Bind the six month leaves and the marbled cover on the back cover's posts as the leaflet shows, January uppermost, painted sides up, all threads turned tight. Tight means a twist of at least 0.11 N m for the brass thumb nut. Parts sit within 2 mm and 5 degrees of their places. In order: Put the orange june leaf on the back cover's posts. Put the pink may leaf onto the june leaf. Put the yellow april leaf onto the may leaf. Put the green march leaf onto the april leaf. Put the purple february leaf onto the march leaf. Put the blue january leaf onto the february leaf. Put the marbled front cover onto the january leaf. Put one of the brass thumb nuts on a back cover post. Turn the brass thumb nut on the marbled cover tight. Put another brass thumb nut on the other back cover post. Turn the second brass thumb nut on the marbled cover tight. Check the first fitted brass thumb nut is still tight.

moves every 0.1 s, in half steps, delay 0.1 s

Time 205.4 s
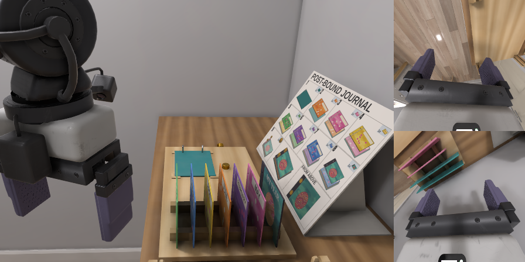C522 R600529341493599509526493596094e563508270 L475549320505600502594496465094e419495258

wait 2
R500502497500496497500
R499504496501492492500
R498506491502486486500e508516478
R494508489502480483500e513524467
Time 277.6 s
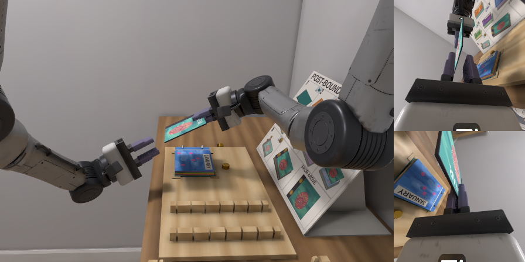C522 R503570453412544518457410509002e561542365 L481579431585463538543590491021e424535362

hold
hold
L520492510
L538484519
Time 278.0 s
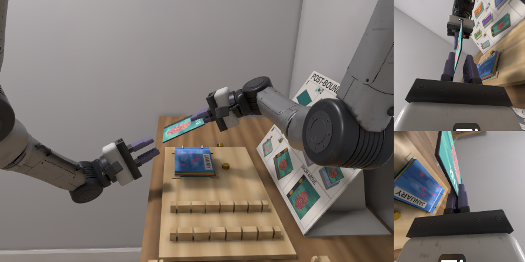C522 R503571452412544518457410509002e561542365 L482579431585463538543590491021e424535362

L540482519
L527488512500500500479
L515494506
hold
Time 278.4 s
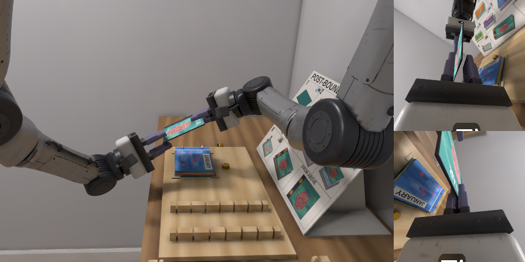C522 R503571452412544518457410509002e561542365 L489576434585463538543590491021e426535363

L501498502
hold
L500500500
hold
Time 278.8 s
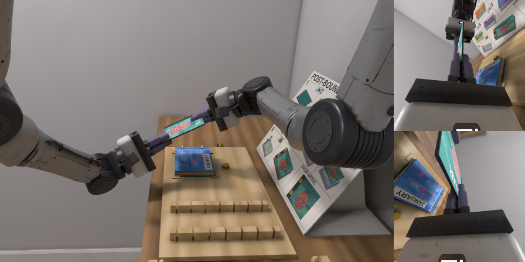C522 R503571452412544518457410509002e561542365 L489576434585463538543590491003e426535363

hold
hold
R500500500500500500516
hold
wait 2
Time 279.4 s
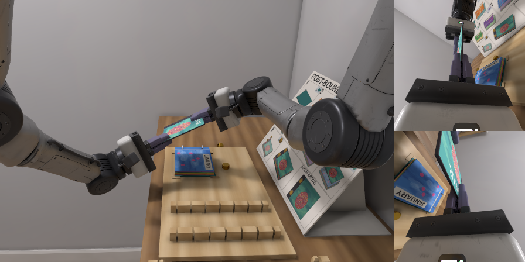C522 R503571452412544518457410509012e561542365 L489576434585463538543590491002e426535363

hold
hold
R510496500
R529486498
R540484499502500493500 L504508502499502506500
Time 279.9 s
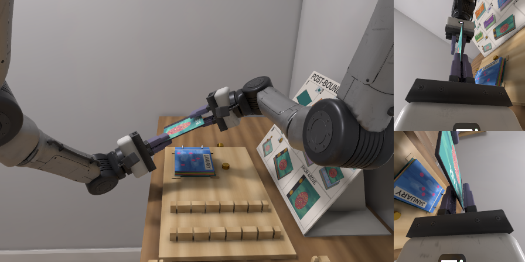C522 R505570452412544518457410509018e563542364 L489576434585463538543590491002e426535363

R538490503508500478500 L511524507498502517500
R526494507513500467500e514502499 L514536512497504525500
R520498512514500466500e508500504 L519542511496504531500
R514504515514498466500e505500509 L520540512496506534500
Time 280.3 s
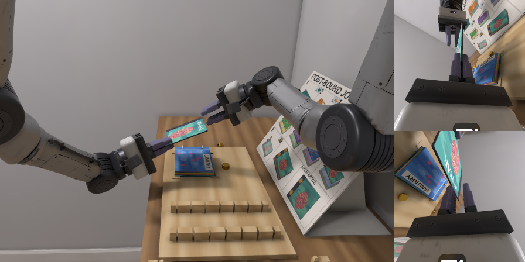C522 R512568453421557521442418504018e567543364 L491581436590475537531594488002e426535366

R511506517513498465500 L519542511496506537500
R506508521513500465500 L516540510496504534500
R503512526514500466500 L516538510498504530500
R499512521510500474500 L513530507497504522500
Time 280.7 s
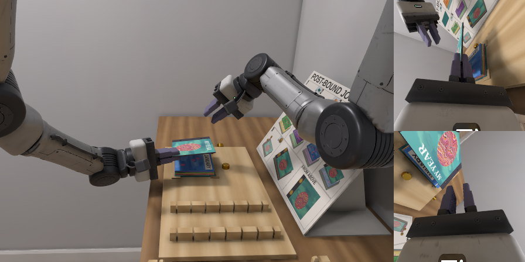C522 R514569457437573527423436496018e567542367 L495590438594499534506599485002e425533371

R499504511 L507514505
L500504500
hold
hold
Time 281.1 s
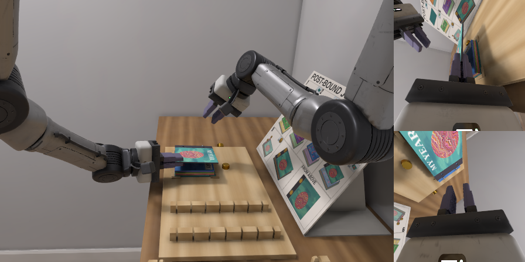C522 R514570459444577530418443494018e567542369 L496593439594507533499599484002e425533372

L499498521500500500500
L497498538498498501500
L498498542
L499502531
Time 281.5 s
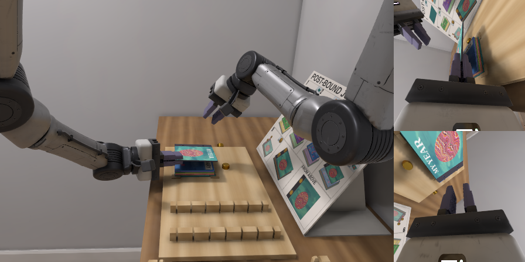C522 R514570459443577530418443494018e567542369 L496593445594507533498599483002e428532376

L498506517
L499508506
R500500500 L500512500
L500512500
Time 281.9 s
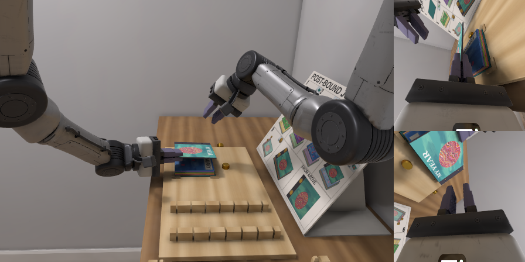C522 R514570459443577530418442494018e567542369 L496594447594507533498599483002e431532379

L500508500
L500506500500500500519
L500504500503500500500
L501500502506500501500
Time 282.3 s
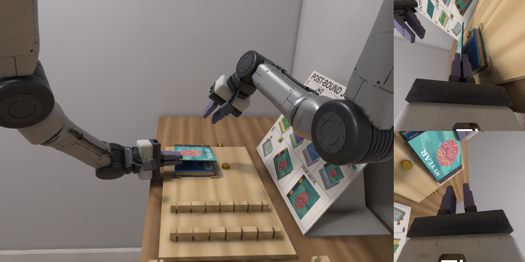C522 R514570459443577530418442494018e567542369 L496596447594507533498599483002e432533380

L500500500507500502500
L500500500507500502500
L500500500507500502500
L500500500506500501500
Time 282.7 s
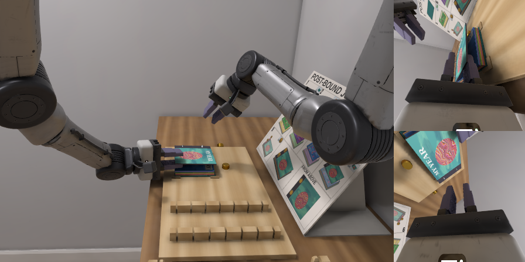C522 R514570459443577530418442494018e567542369 L496596447594507534497599488021e433533379

hold
hold
hold
L495498484
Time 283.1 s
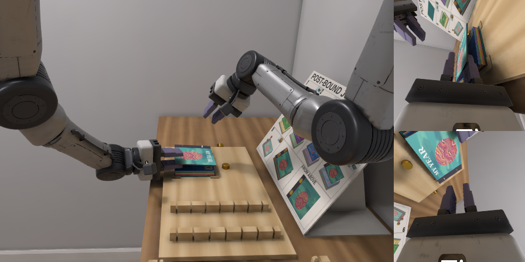C522 R514570459443577530418442494018e567542369 L496596447594506534497599490021e433533379

L490498467
L485500458
L488500459
L490498462
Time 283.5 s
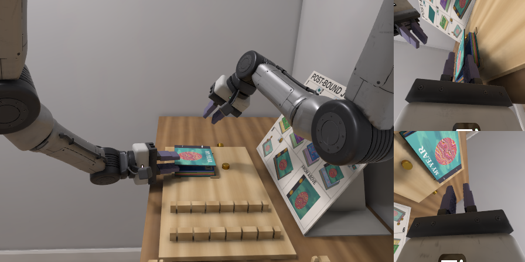C522 R514570459443577530418442494018e567542369 L493596438594506534497599490021e427533373

L485498461
L469494451
L450488443
L440480440
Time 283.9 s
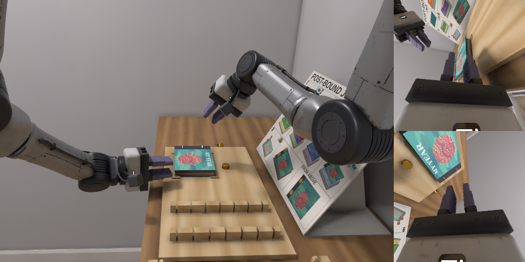C522 R514570459443577530418442494018e567542369 L487594429594507534497599490021e418532364

L443474443
L445468446
L442466446
L441462447e445464449
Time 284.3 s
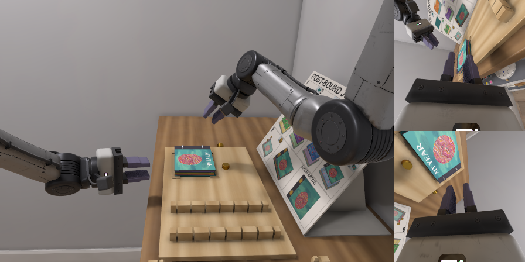C522 R514570459443577530418442494018e567542369 L475588417594507534496599490021e404525353

L445462449
L455466456
L464474467
L480484485
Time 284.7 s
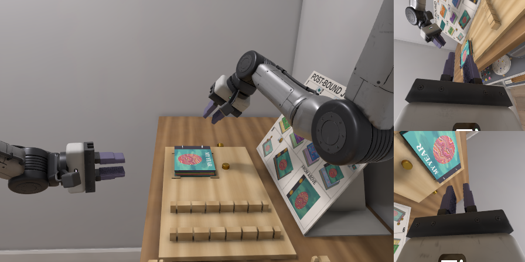C522 R514570459443577530419442494018e567542369 L464580407594507534496599490021e395517344

L493494495
hold
hold
hold
R500492500e500492500 L500492500e501492502
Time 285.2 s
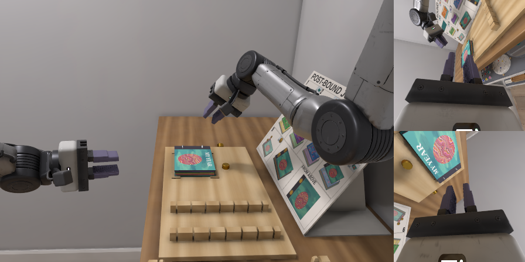C522 R514570459443577530418442494018e567542369 L464580407594506534497599490021e394516344

R500476500e500476500 L500476500e501478502
R500460500e500462500 L500460500e500462500
R500448500e500456500 L500450500e497454500
R500446500e498456501 L500446500e494450499
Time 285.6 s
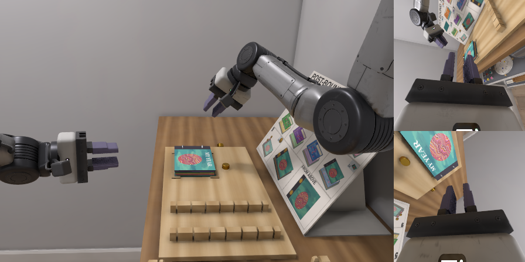C522 R514562459443577530418442494018e567535369 L464572407594506534497599490021e393509343

R498452501e498458501 L500452500e497454500
R500458500e500458500 L500460500e500460500
R500460500e500458500 L500460500e503460500
R500464500e502458499 L500462500e503460500
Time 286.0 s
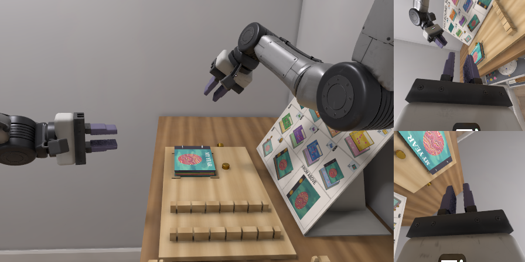C522 R514553459443577530418442494018e566526369 L464562407594506534497599490021e393500343

R500474500e502460499 L500472500e508468504
Le507484502
hold
R500500500
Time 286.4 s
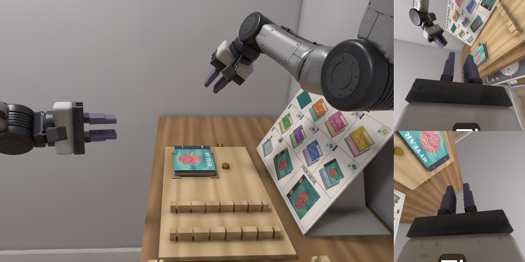C522 R514550459443577530418442494018e567521369 L464559407594506534497599490021e394496344

hold
hold
hold
B506499500
B516499500
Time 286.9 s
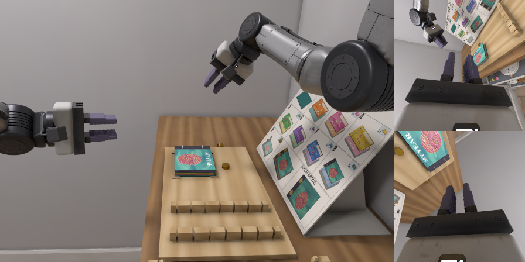C522 R514549459443577530418442494018e567521369 L464559407594506534497599490021e394495344

L501498504 B528500500
B539500500
B548500500
B555500500
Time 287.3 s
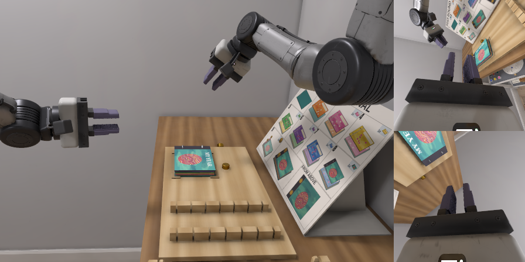C522 R513549472443577530418442494018e565521385 L463559420594506534497599490021e393495360

B561499500
B565499500
B568500500
B568500500
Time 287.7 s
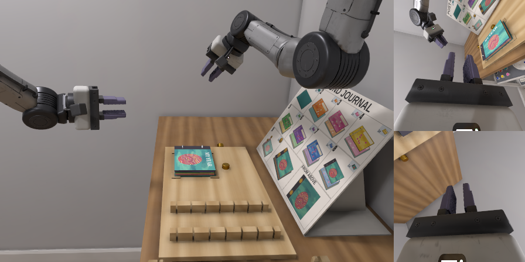C522 R511549499443577530418442494018e563521412 L461559447594506534497599490021e391495387

B567500500
B563500499
B557499499
B550499500
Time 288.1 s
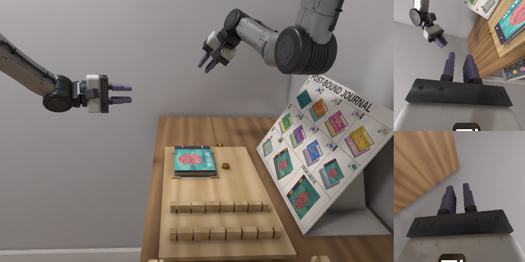C522 R509549527443577530419442494018e561521439 L459559475594506534497599490021e389495414

B541500500
B532500500
B522500500
B511500500
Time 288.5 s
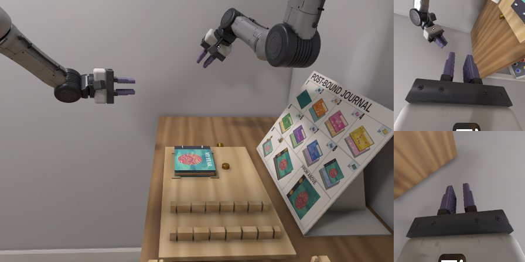C522 R508549545443577530418442494018e560521454 L458559493594506534497599490021e388495429

hold
hold
hold
hold
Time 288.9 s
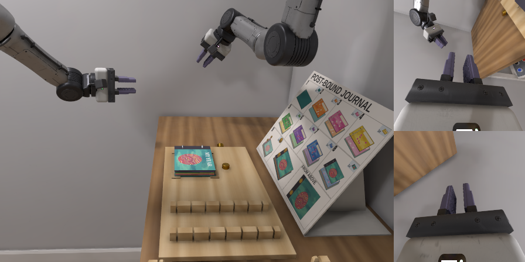C522 R508549545443577530418442494018e560521454 L458559493594506534497599490021e388495429

hold
hold
R506520482492498496515
R513542465484494490500
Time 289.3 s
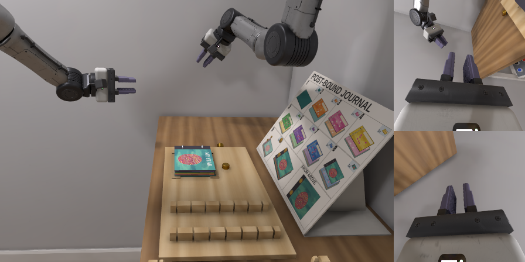C522 R508551544444578528418443494018e561521454 L458559493594506534497599490021e388495430

R517554454478492484500
R516556452472492481500
R517552454471490482500
R517550456471490482500
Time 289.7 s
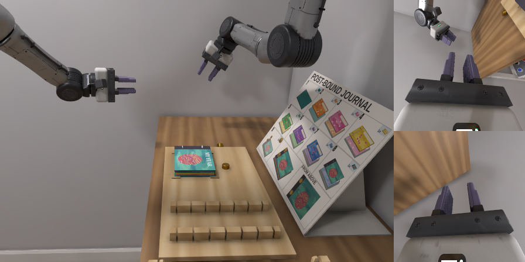C522 R511562534453588509412453499033e563521454 L457559493594506534497599490021e388495430

R518546458470490481500
R515544458470490481500
R516542459471490482500
R515542460471490482500
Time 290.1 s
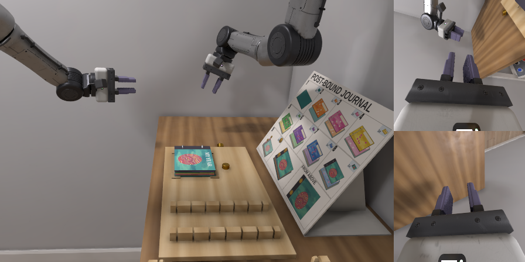C522 R516573524468593483406467501033e563521457 L458559493594506534497599490021e388495430

R515542460471490482500
R515540460472492481500
R516540459472492481500
R516542459470490481500
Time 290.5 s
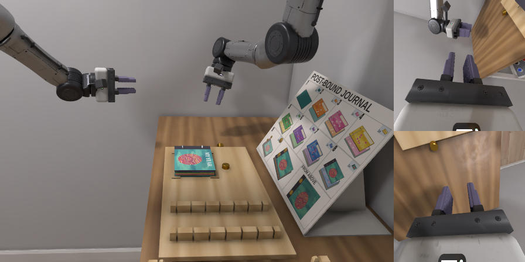C522 R519582515482591462402481500033e562520461 L458559493594506534497599490021e388495430

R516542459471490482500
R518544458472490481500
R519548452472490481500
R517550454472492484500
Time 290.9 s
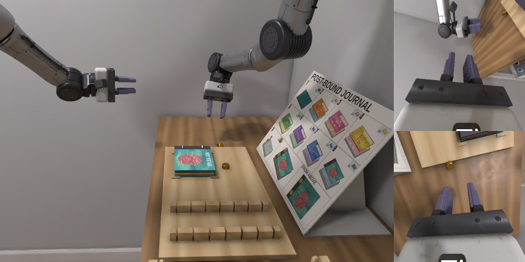C522 R522591507496583445400493496033e559518467 L458559493594506534497599490021e388495430

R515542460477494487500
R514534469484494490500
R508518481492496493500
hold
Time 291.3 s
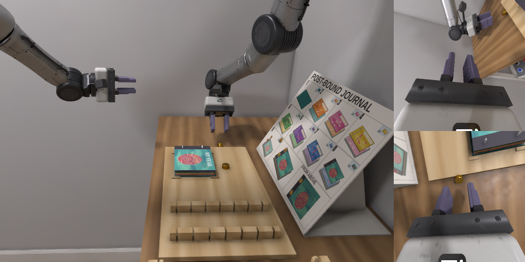C522 R525598500505575435400500493033e555516472 L458559493594506534497599490021e388495430

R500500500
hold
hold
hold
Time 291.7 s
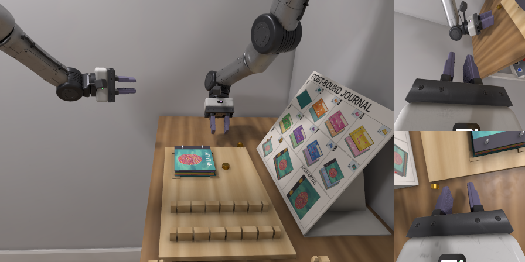C522 R525598500505576435400500493033e555516472 L458559493594506534497599490021e388495430

hold
R523498497497504500503
R549498492497508500500
R575500485494516499500
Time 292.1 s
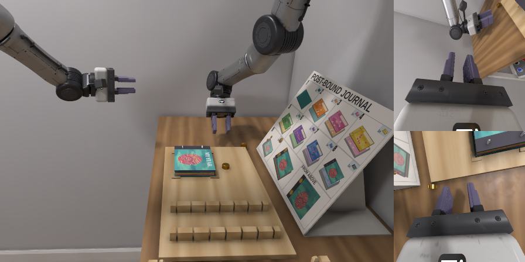C522 R532598499502575433400500497033e559517470 L458559493594506534497599490021e388495430

R582504481491522502500
R572508485491522502500
R550510489494516499500
R522508493497508500500
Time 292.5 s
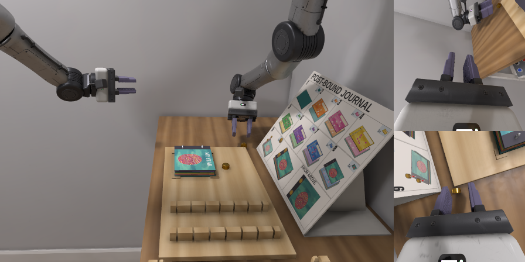C522 R544599496493571430401500510036e569519465 L458559493594506534497599490021e388495430

hold
R500500500
hold
R499502498
R498516494499500498500
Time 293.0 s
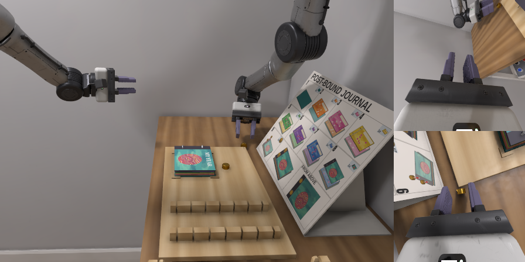C522 R545600496492571430401500511036e569519465 L458559493594506534497599490021e388495430

R496528488
R496530485
R499524488500500500464
R499514493
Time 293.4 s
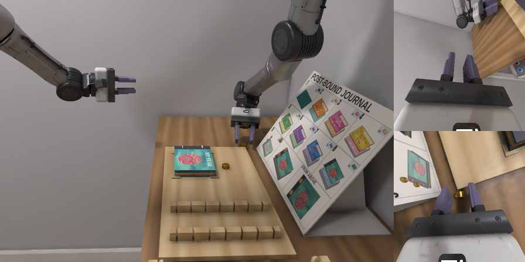C522 R545605493492570429401500511036e567519467 L458559493594506534497599490021e388495430

R500506497
hold
hold
hold
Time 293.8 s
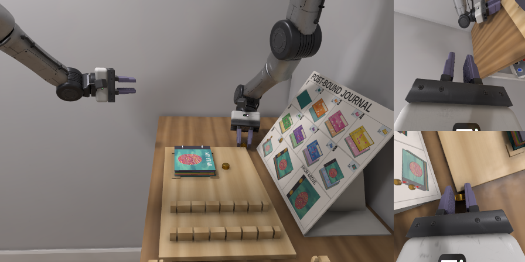C522 R545606492492571430401500511020e567519468 L458559493594506534497599490021e388495430

hold
hold
R496486498
R492472496503500500500
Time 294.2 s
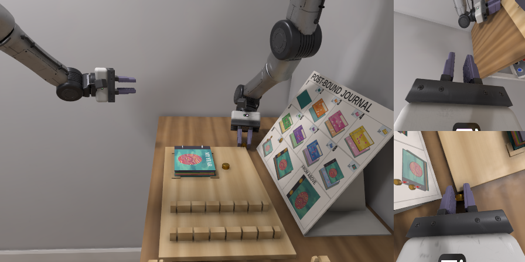C522 R544605492492571430401500511020e567519466 L458559493594506534497599490021e388495430

R490470490516498500500
R485472484527494499500
R483480478534494498500
R480486478537494499500
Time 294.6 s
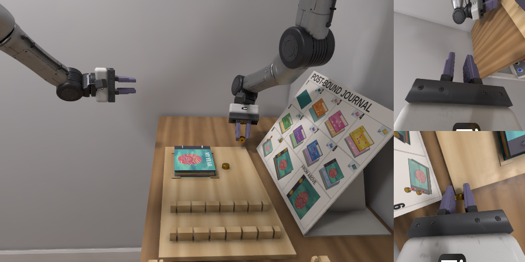C522 R541599490495582443400499508020e571522450 L458559493594506534497599490021e388495430

R483494478537494499500
R481496479537492499500
R481500479536492500500
R481502479537494502500
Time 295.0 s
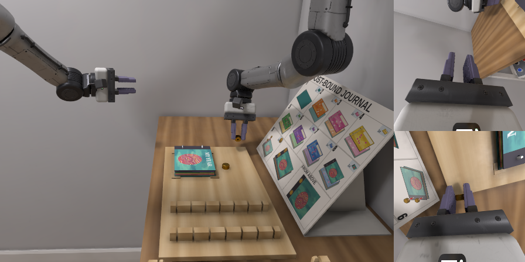C522 R537598485498594467400498502020e575522435 L458559493594506534497599490021e388495430

R483504478538494500500
R484506480537494499500
R481510482537494499500
R482512484537492499500
